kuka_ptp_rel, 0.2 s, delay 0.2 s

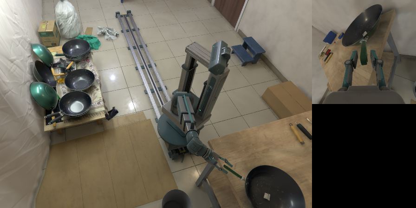R joints -48 117 81 81 61 -76 162, 345 613 652, -34 88 -32, 81 11 -57, 35. Torso joints 214. Base. Camera 997 643 1827, -43 -43 -79, -75 66 5

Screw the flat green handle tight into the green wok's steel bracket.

PTP_REL {A1 0.00, A2 0.00, A3 0.1, A4 0.1, A5 -0.01, A6 -0.05, A7 -6.13}
GRIP(38.2)
